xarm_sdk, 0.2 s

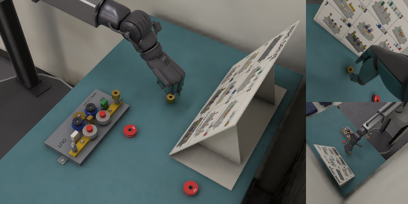R 795 173 60, 0 0 -100, 99 15 0, 18, tips 15 22 122, 15 73 123, 6 36 86, -9 31 78, -19 32 71. Base. Camera 1230 -417 890, -41 48 -77, 75 66 1
arm.set_servo_cartesian([795.0, 173.5, 60.1, -179.9, 0.2, 98.7])
arm.set_gripper_position(165)
arm.move_thumb(14.7, 21.7, 122.3)
arm.move_index(15.0, 73.3, 123.3)
arm.move_middle(5.8, 36.2, 86.2)
arm.move_ring(-9.0, 31.4, 78.3)
arm.move_little(-18.6, 32.0, 70.5)
base.move(0.0, 0.0, 0.0)

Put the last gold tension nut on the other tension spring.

arm.set_servo_cartesian([795.5, 174.0, 60.0, -179.9, 0.3, 96.7])
arm.set_gripper_position(164)
arm.move_thumb(14.9, 21.7, 122.4)
arm.move_index(15.3, 73.3, 123.3)
arm.move_middle(5.8, 35.9, 86.0)
arm.move_ring(-8.6, 30.8, 77.0)
arm.move_little(-18.3, 32.3, 71.2)
base.move(0.1, 0.1, 0.0)
